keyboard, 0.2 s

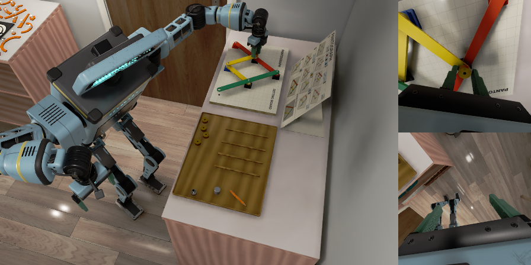R -374 1003 494, 0 100 0, -62 0 -78, 110. L 250 1165 1363, 0 100 0, 67 0 74, 33. Base. Camera 1239, -3 80 59, 100 4 0

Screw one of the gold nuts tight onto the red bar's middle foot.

L> q5 x9
